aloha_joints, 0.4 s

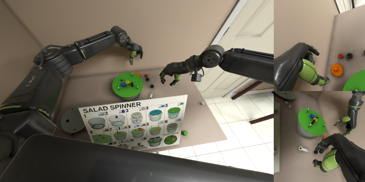R joints 96 49 -103 109 99 -44 -13, 454 -103 183, 0 0 -100, 36 93 0, 26, tips 15 26 124, 24 67 126, 7 67 126, -10 40 66, -21 39 59. L joints 80 27 -82 68 78 -53 4, 641 95 158, 0 0 -100, -80 61 0, 51, tips 15 -2 124, 15 -92 126, 6 -44 74, -10 -40 66, -21 -39 59. Torso joints 449. Base. Head 9 56. Camera 95 10 605, 55 8 -83, 15 -99 0
[1.395, 0.472, -1.428, 1.190, 1.358, -0.925, 0.070, 0.53, 0.015, -0.002, 0.124, 0.015, -0.092, 0.126, 0.006, -0.044, 0.074, -0.010, -0.040, 0.066, -0.021, -0.039, 0.059, 1.680, 0.850, -1.802, 1.899, 1.732, -0.770, -0.234, 0.27, 0.015, 0.026, 0.124, 0.024, 0.067, 0.126, 0.007, 0.067, 0.126, -0.010, 0.040, 0.066, -0.021, 0.039, 0.059, 0.449, 0.000, 0.000, 0.000, 0.150, 0.978]

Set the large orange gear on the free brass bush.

[1.276, 0.434, -1.433, 1.106, 1.312, -0.810, 0.012, 0.53, 0.015, -0.002, 0.124, 0.015, -0.092, 0.125, 0.007, -0.044, 0.074, -0.010, -0.040, 0.066, -0.021, -0.039, 0.059, 1.680, 0.850, -1.801, 1.899, 1.733, -0.770, -0.234, 0.27, 0.015, 0.026, 0.124, 0.023, 0.068, 0.126, 0.007, 0.067, 0.126, -0.010, 0.040, 0.066, -0.021, 0.039, 0.060, 0.449, 0.000, 0.000, 0.000, 0.150, 0.978]
